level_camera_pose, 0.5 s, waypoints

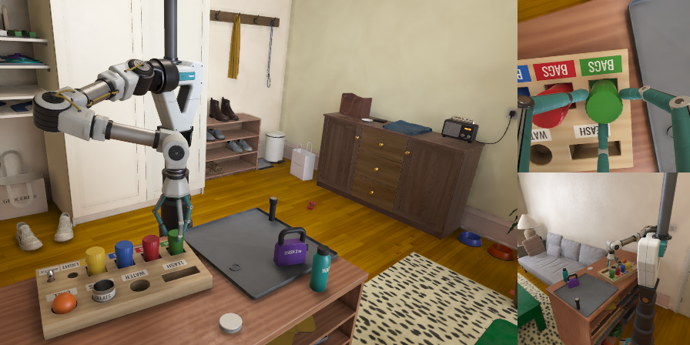R -224 636 1077, 0 100 0, 100 0 -6, 50, tips 0 -31 200, 27 16 199, -28 15 200. Base. Camera 738, 3 35 94, 100 -8 0
R444659519500600500600500494050t500500500i500500500m500500500 B500500500

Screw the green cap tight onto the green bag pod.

R444660519500600500599500485030t500525492i470482489m533482488
